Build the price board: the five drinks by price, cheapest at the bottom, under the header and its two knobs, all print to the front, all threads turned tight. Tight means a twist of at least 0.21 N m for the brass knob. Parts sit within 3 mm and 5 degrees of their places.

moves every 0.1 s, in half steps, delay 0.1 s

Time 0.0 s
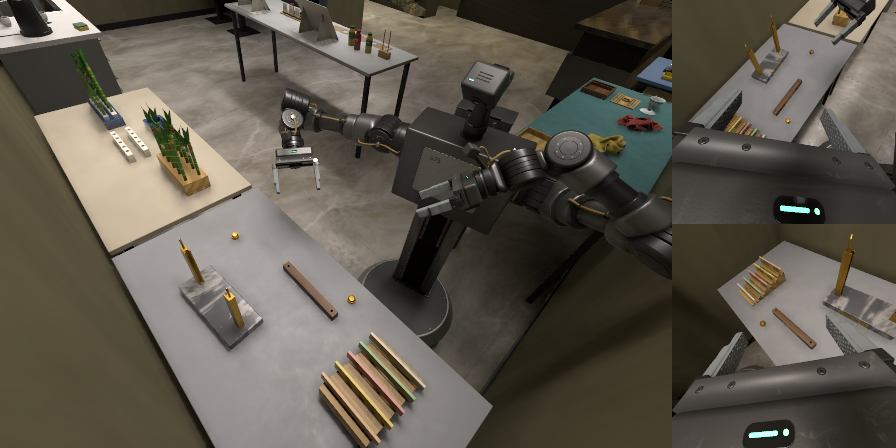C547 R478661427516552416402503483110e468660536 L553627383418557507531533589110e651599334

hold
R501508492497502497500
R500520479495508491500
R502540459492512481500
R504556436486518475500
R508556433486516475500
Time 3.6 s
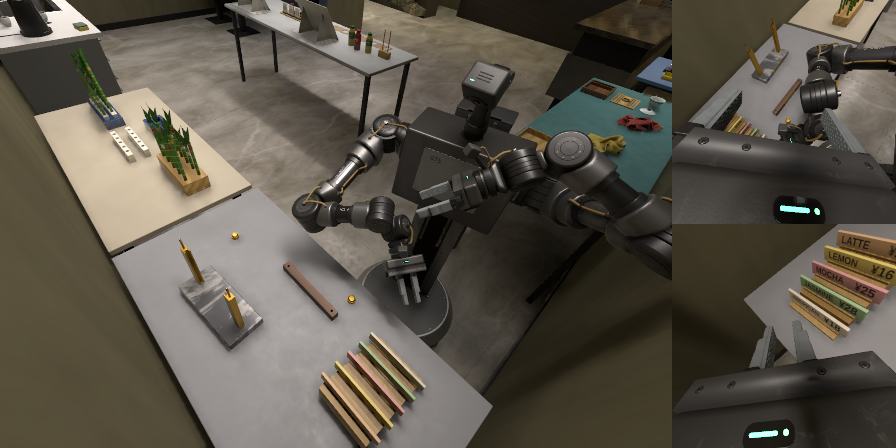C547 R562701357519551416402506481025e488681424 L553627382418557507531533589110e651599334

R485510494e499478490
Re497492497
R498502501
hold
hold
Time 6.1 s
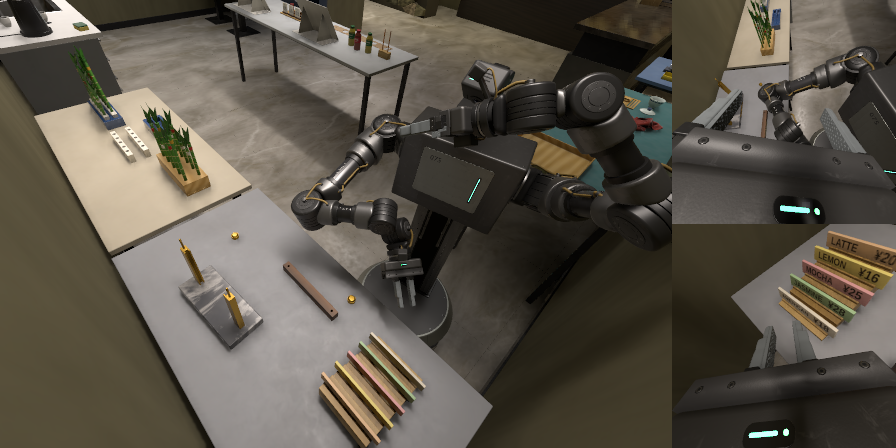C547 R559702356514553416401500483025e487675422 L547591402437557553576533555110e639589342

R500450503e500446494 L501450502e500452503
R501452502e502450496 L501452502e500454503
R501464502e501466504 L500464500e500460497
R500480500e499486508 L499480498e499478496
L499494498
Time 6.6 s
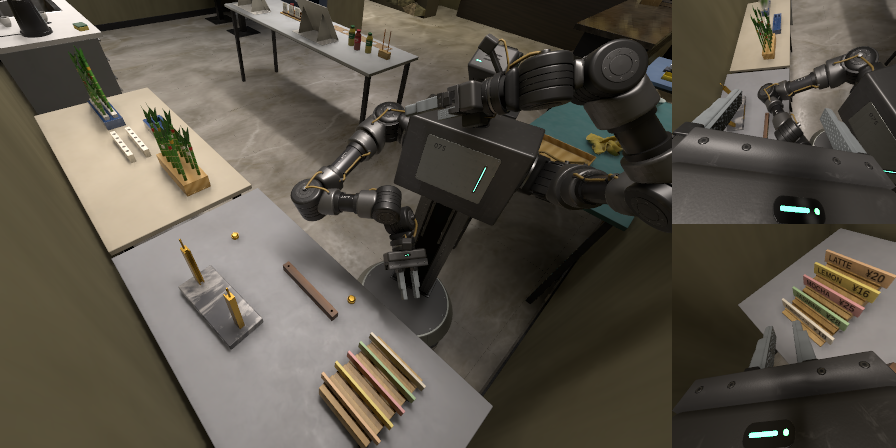C547 R559690356514553416401500483025e488664421 L547580402437557553576533555110e640578343

hold
hold
hold
hold
B501500496
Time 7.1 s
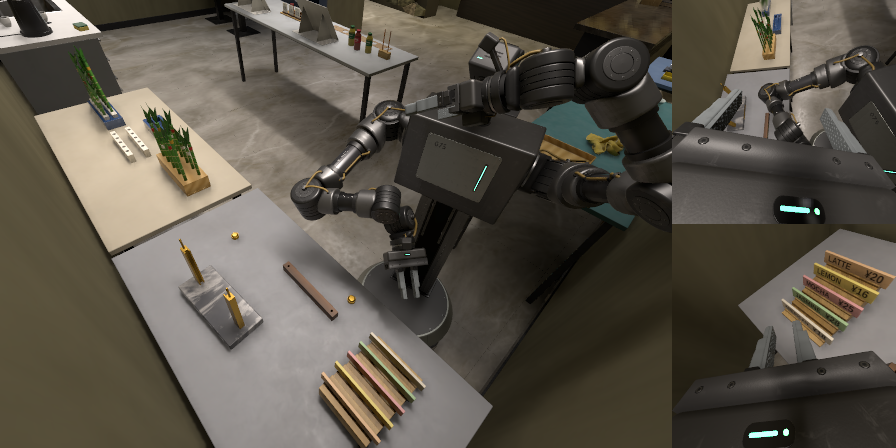C547 R559690356514553416401500483025e487664422 L547580402437557553576533555110e639577342

B503500487
B506500475
B509500463
R496500501 B512500453
R496500501 L494502502 B514499444
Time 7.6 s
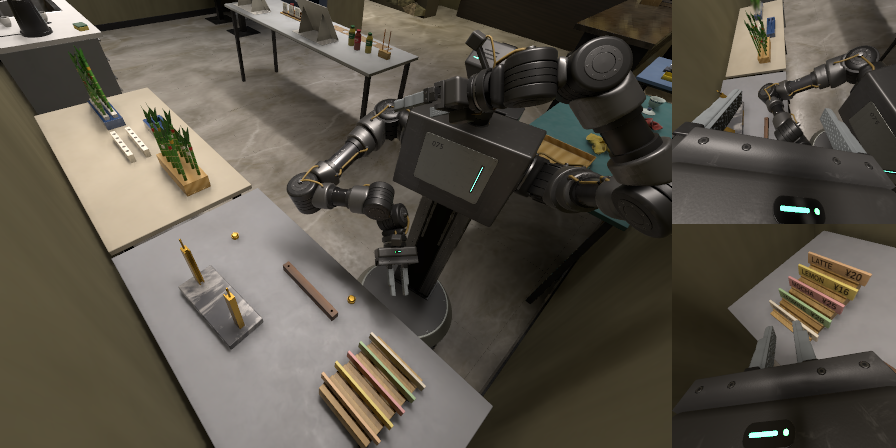C547 R549690358507553415400500491025e484664428 L541579405441556558580533549110e630577339

B516499436
R498500501 B517499430
B519499426
R498500501 B520499421
B521498418
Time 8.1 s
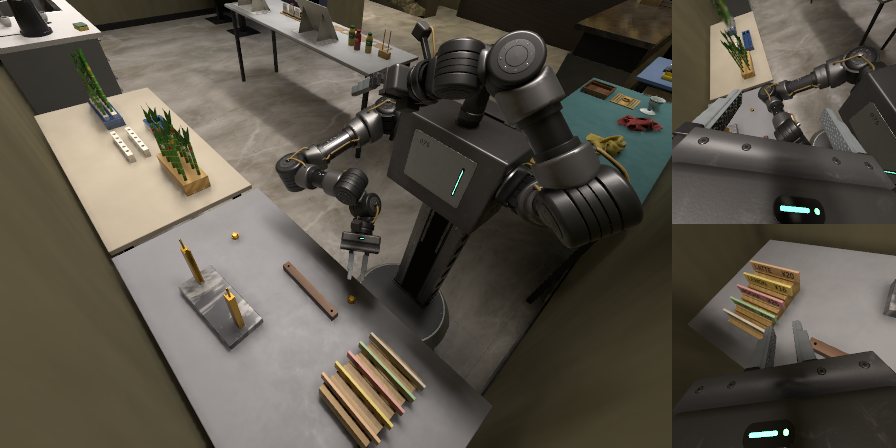C547 R518690371486553416401500516025e472664453 L522580418457557571590533528110e594577332

B520498418
B520498420
R503498503 L503498503 B519498423
B518499428
B517499434
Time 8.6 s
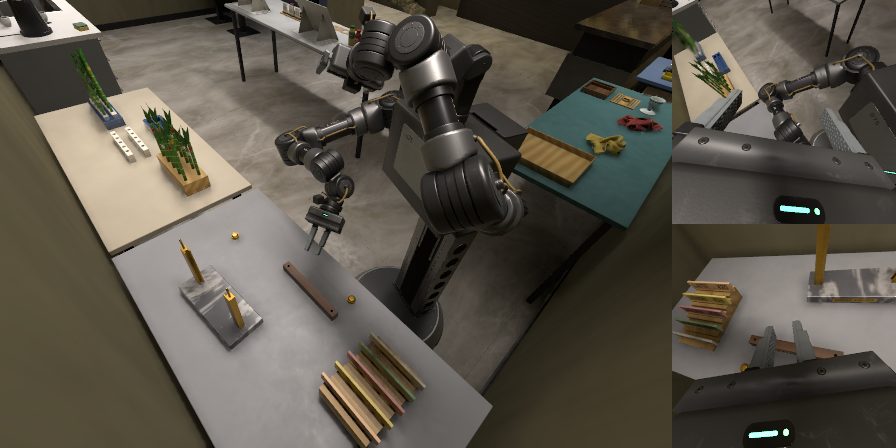C547 R487690395463553424410500544025e468664487 L504580439480557580594533500110e548577336

B515499440
B513499448
R502498499 B510499458
L504498499 B508499469
R503500497 L505498496 B505499480
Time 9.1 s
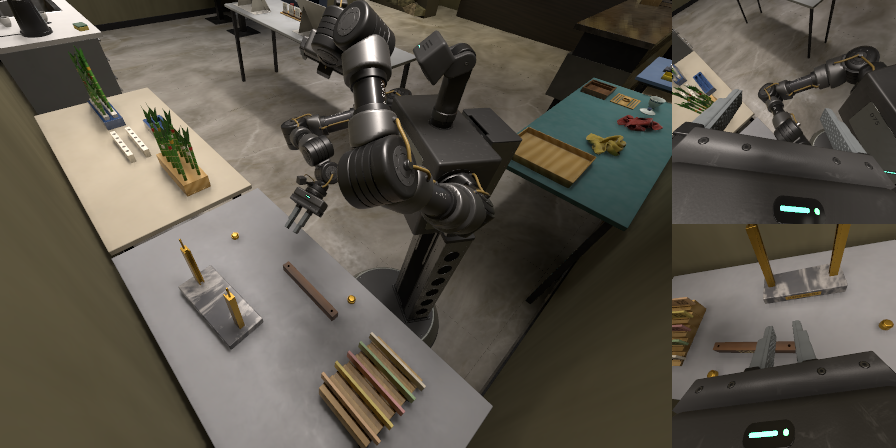C547 R471690415449553432420501560025e470664511 L496580455496557582593533482110e518577346

hold
R502500496 L502500496 B500499502
B501499513
B502500524
R500500497 B502500534
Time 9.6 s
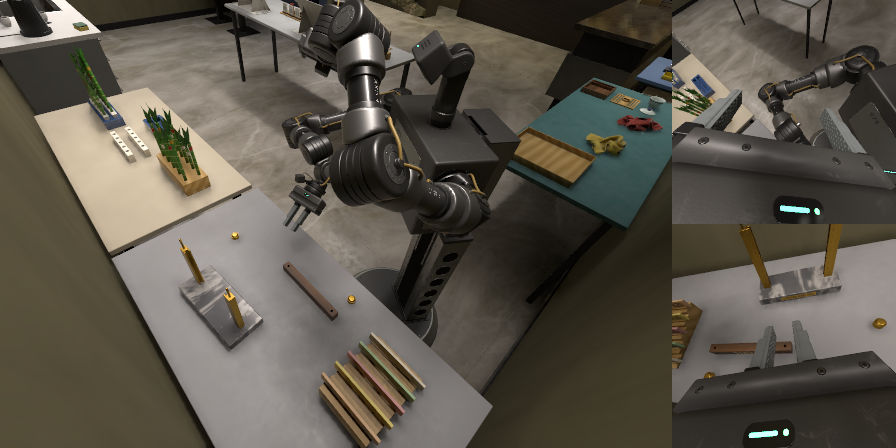C547 R471690415448553432421500561025e470664513 L496580455496557582593533482110e514577347

L498500494 B503500543
B504500552
R502500499 B505500560
B505500567
R502500499 B505500573
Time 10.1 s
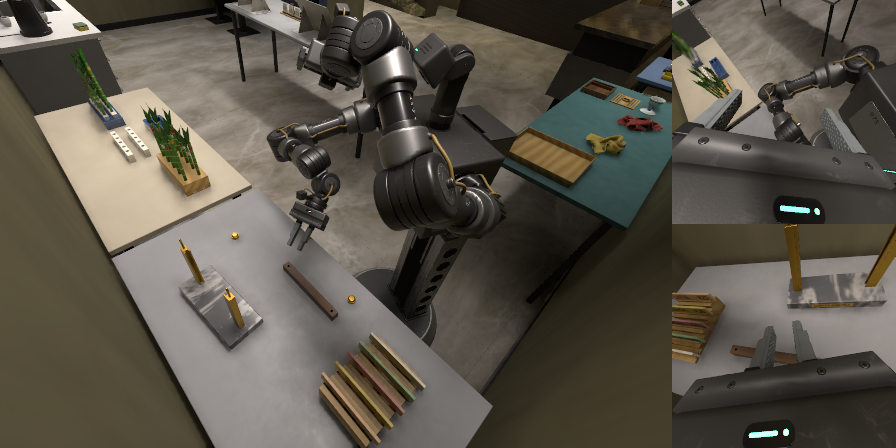C547 R477690393461553424411500546025e460664492 L495580437481557580594533499110e531577336

B505500578
B506500580
R502500499 B506500584
B506500586
L502500499 B506500584
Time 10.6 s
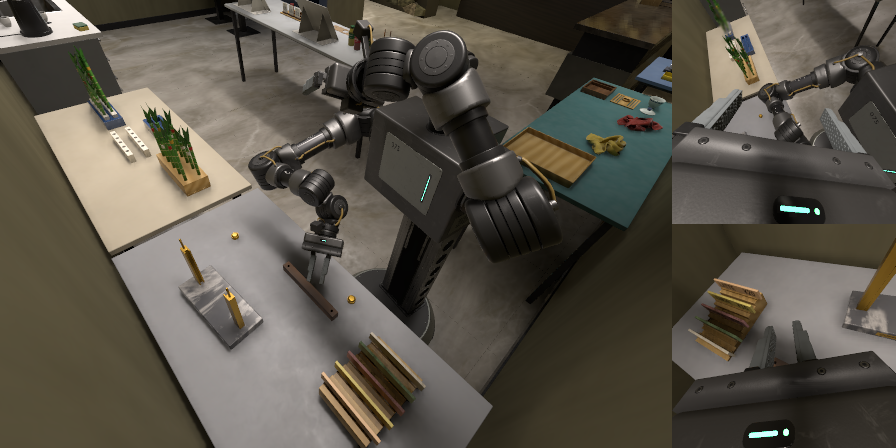C547 R496691363485553416402500518025e451664454 L500580410459557572591533526110e562577323

B506500583
B506500579
B506500576
B506500570
B505500564
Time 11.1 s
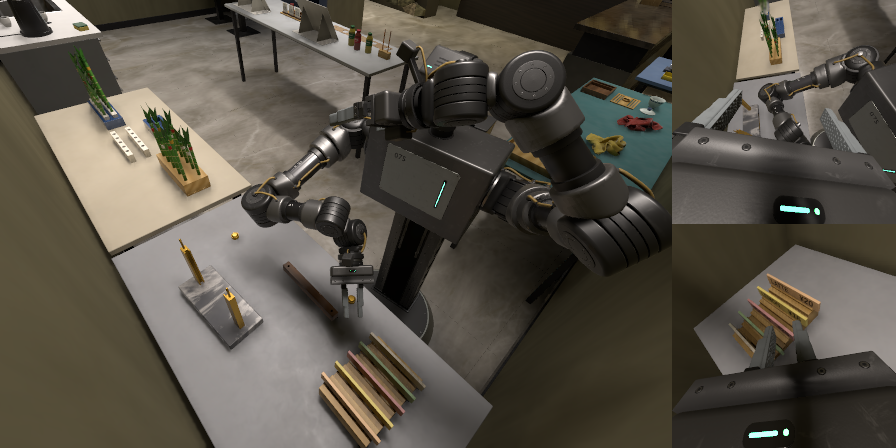C547 R522691339509553416401500490025e453664413 L513580386440557557580533550110e598577321

R498498501 B504500555
B503500546
L497498505 B503500538
R497500503 B503500527
B502499517
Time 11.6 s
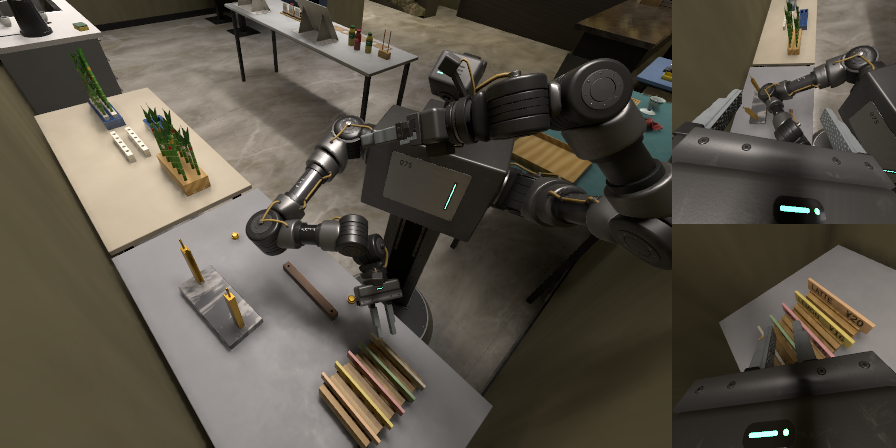C547 R541690329524553418404500472025e461663387 L524579373431556546570533564110e621577324

B501499508
hold
L500500503
hold
hold
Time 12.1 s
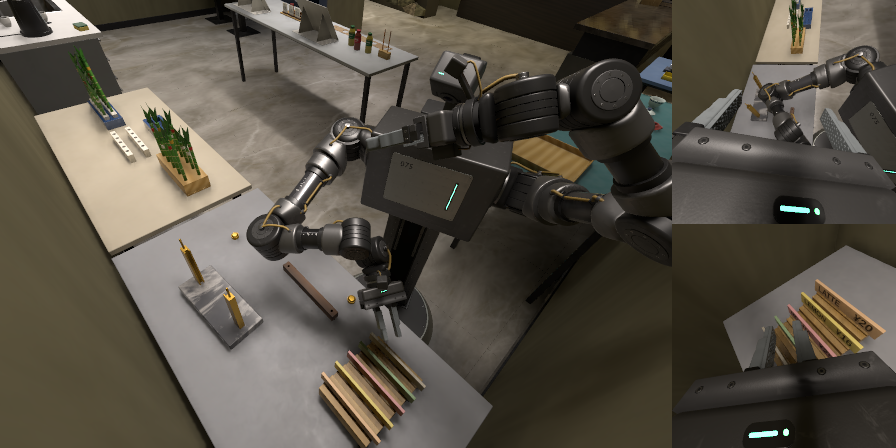C547 R543690328526553419405500470025e463664383 L525579372430557544568533565110e624577325

R500500500
hold
hold
R497506490505496503500 B500500500
R492514472515490508500
R487526453524484513500
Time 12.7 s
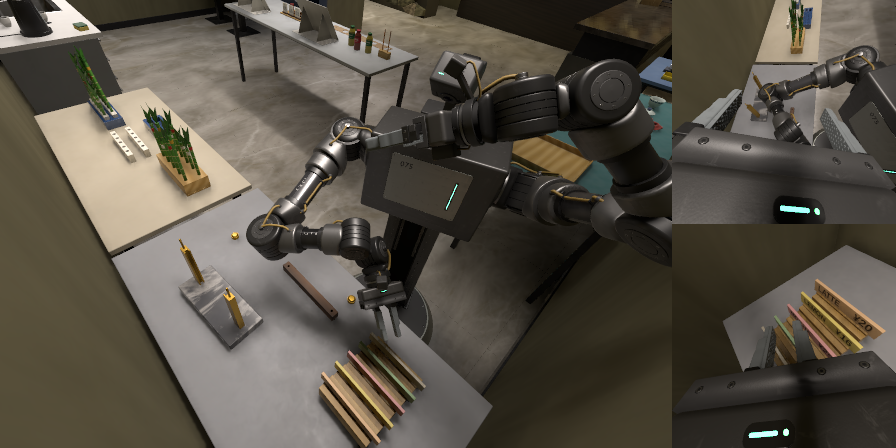C547 R543691327526554420405500469025e462664384 L525580372430557544568533565110e624577325

R482532442531478518500
R480536436535474520500
R478534434535474520500
R477536436537474519500
R478536437537474519500e555430451
